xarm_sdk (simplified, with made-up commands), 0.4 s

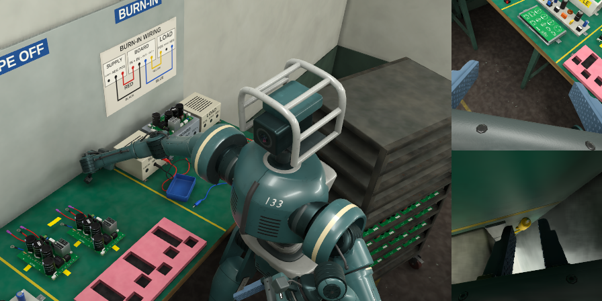R 70 -813 820, -70 -49 -52, 51 -85 11, 28. L 386 216 1185, 63 -50 -59, -62 -78 -1, 110. Base. Camera 866 570 2116, -57 -53 -62, -71 70 6
right.set_servo_cartesian([70.2, -812.9, 819.7, 167.6, 58.0, 20.1])
right.set_gripper_position(220)
left.set_servo_cartesian([385.6, 215.9, 1184.6, -179.0, -53.8, -39.4])
left.set_gripper_position(850)
base.move(0.0, 0.0, 0.0)

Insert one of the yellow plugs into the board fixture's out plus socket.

right.set_servo_cartesian([67.3, -814.3, 815.4, 168.2, 58.0, 21.1])
right.set_gripper_position(3)
left.set_servo_cartesian([385.4, 215.1, 1184.8, -178.9, -53.8, -39.5])
